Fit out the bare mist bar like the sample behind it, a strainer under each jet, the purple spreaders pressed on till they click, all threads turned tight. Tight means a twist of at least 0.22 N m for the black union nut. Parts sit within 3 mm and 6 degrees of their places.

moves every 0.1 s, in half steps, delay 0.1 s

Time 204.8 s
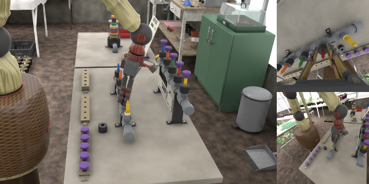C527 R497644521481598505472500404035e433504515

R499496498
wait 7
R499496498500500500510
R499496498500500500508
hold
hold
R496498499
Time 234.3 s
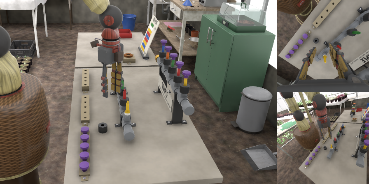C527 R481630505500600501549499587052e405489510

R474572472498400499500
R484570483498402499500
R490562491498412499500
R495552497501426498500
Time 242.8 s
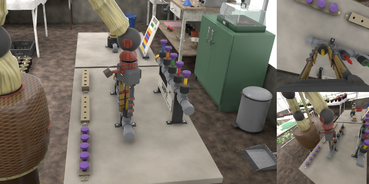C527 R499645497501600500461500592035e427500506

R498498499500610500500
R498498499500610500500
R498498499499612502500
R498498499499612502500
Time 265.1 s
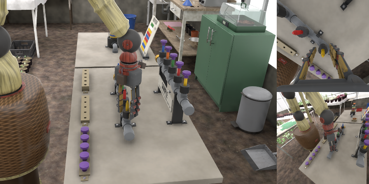C527 R499646497500600500581500441052e427500506

R498456499500484500500
R496446499500468500500
R498436499502448501500
R497432497502432501500
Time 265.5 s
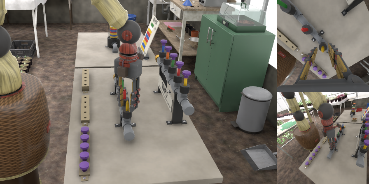C527 R499637497501600500590499455044e423497507

R492438485500416500500
R481454470500404500500
R472482451499398502500
R463506436500396500500
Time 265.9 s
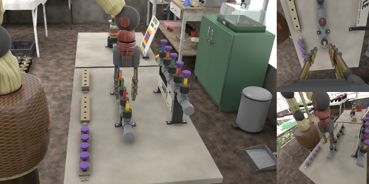C527 R497626493501600500598499518044e415492506

R460526431502396501500
R460532431500398500500
R460536433500398500500
R459534435500396500500
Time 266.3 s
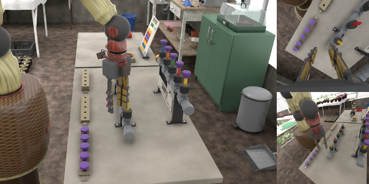C527 R489632478500600501558499581044e413492501

R461534436498396499500
R459534435498396499500
R459534435498396499500
R462534434499396498500
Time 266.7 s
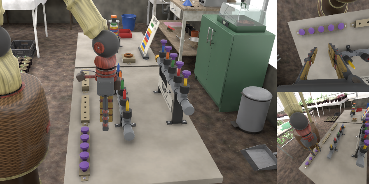C527 R481640464499600501485499599044e414495494

R462534434499396498500
R461534438498396499500
R464532443498398499500
R468528448498400499500
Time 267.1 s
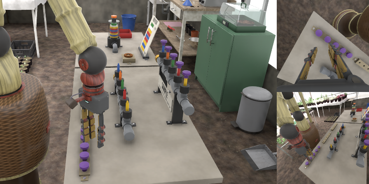C527 R473648450500600501421499561044e415498486

R473524455498408499500
R477522463498422499500
R483518473498440499500
R488512484498456499500
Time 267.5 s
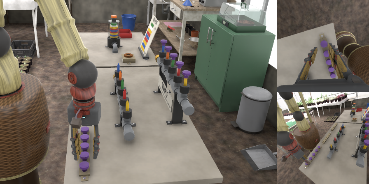C527 R468654440500600500400500503044e416502479

R492506492498472499500
R497502497500486500500
hold
hold
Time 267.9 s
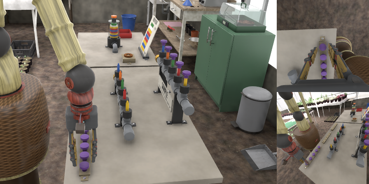C527 R467656438500600500401500484044e417503477

R498496501
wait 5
R499496504
hold
hold
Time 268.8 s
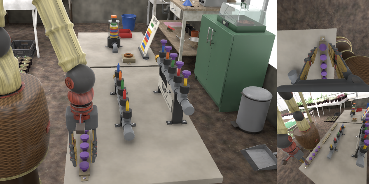C527 R467656438500600500401500485044e417503477

hold
R498508501
R498520501
R498524501
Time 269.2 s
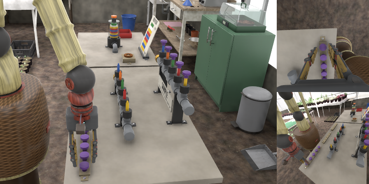C527 R467657438500600500401500485044e417503477

R499522502499500498477
R498514501
R497506503
R498500501500500500500
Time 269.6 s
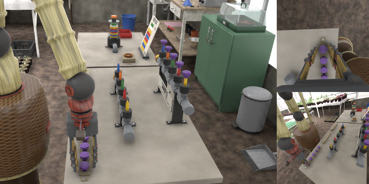C527 R467662438500600500401500485044e419506475

hold
hold
hold
hold
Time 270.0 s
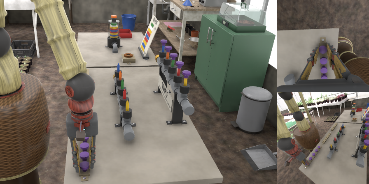C527 R467662438500600500401500485031e420507475

hold
hold
R497492503
R497486503
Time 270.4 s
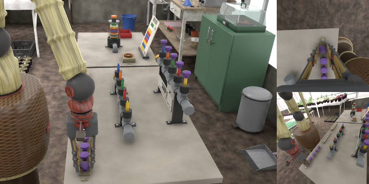C527 R467662438500600500401500485030e420507475

R499480502
R499474502
R500464506
R505454514
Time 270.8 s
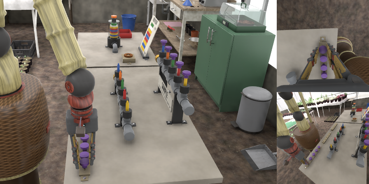C527 R467658438500600500401500485030e418505476

R516444533
R527438553
R537440570
R541448579
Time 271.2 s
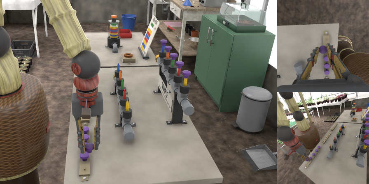C527 R471646446500600499401500485030e414499484

R544454584
R545456587
R547456587
R545458587
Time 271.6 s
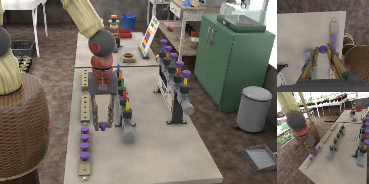C527 R481637465500600499401500485030e413494494

R545458587
R545458587
R543460580
R538464572502500501500
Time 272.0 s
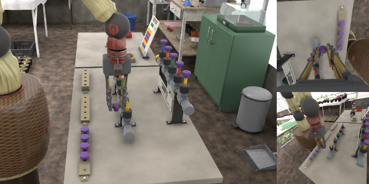C527 R491628483500600499401500485030e412492502

R535474563
R529484553
R521496539
R514506526
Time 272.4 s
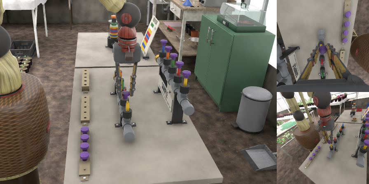C527 R498624496500600499401500485030e414491507

R507508514
R501504504
R496500499
hold
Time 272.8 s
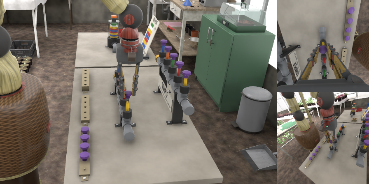C527 R500626499500600500401500485030e416492508

hold
hold
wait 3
R497498497
hold
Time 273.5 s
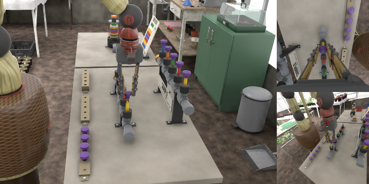C527 R499626499500600500401500485030e416492508

hold
hold
R499498496
R499500489
R499504489
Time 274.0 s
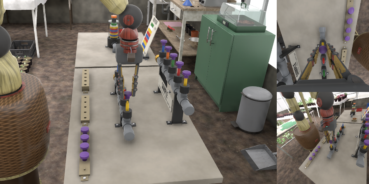C527 R499626498500600500401500485030e417492508

R498506493
R499508498
R498508499
R498508499
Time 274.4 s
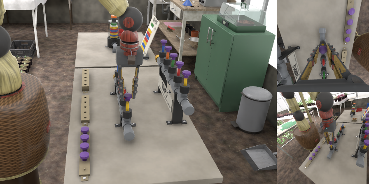C527 R499628497500600500401500485030e418493507

R498506499
R496508499
R496510499
R496510499
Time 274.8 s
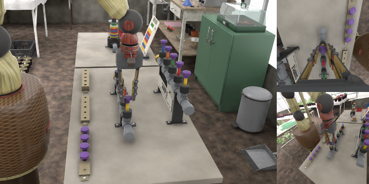C527 R499630497500600500401500485030e419494507

R496516499
R496520499
R494524498
hold
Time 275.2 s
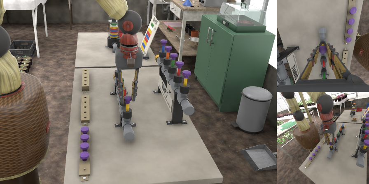C527 R499630497501600500401501485030e419494507

R494524498
hold
hold
R497508497
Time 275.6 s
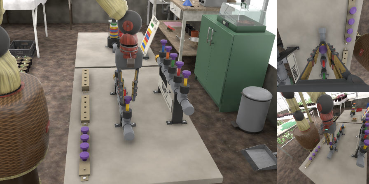C527 R499630497500600500401500485030e420494507

R499496498
R499492498
hold
hold
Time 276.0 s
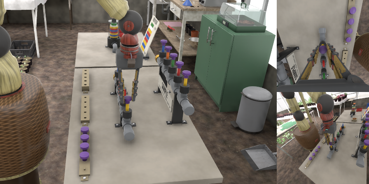C527 R499630497500600500401500485030e419494507

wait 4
R499494498500500500514
R499496498
hold
hold
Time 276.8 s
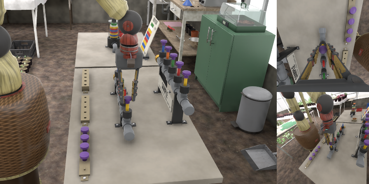C527 R499630497500600500401500485030e419494507

hold
hold
hold
hold
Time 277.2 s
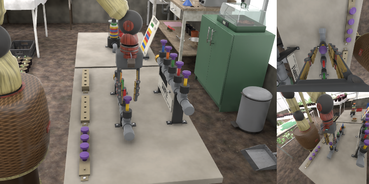C527 R500630497500600500401500485044e419494507

R496492499
R496486499
R498476499
R496470499
R494464492
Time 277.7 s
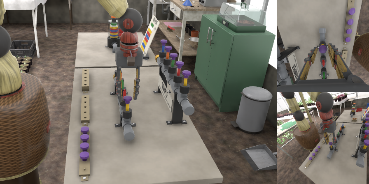C527 R499628497500600500401500485044e417493507

R484466481
R468486458
R451512437
R441536426
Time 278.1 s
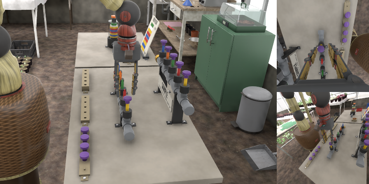C527 R496622493500600500401500485044e412490506

R440546424
R439552426
R441552426
R441552426
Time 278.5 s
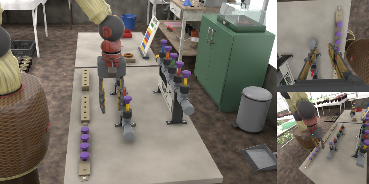C527 R484632476500600501401500485044e410492500

R441552426
R446550432
R452548439
R459544452
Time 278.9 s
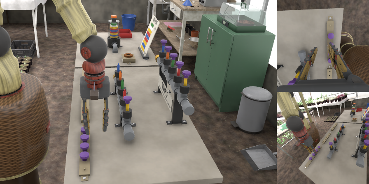C527 R472643461500600501401500485044e411495492

R467540462
R478534475
R487526486
R493516496
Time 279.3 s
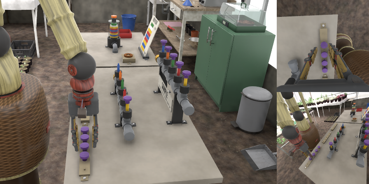C527 R466653451500600501401500485044e414499485

R496508499
hold
hold
hold
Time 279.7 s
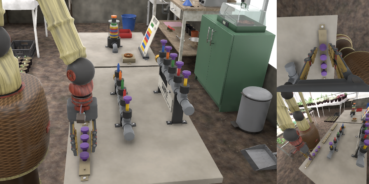C527 R465656451500600500401500485044e415500484

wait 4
R499496504
hold
hold
hold
R498508501
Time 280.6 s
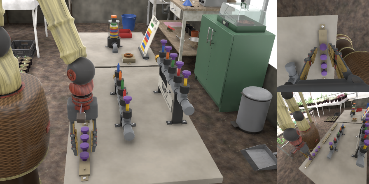C527 R465656451500600500401500485044e415500484

R498520501
R498524501
R498522501501500498477
R495516503
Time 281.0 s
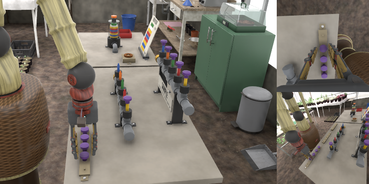C527 R465660451500600500401500485044e417502483

R495508503
R498500501498500499500
hold
hold
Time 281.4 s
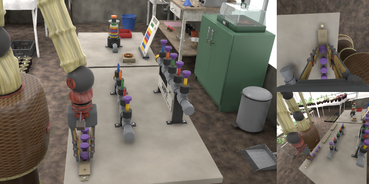C527 R465662451500600500401500485031e418504482

R499492502
R499486502
R498480501
R499474504
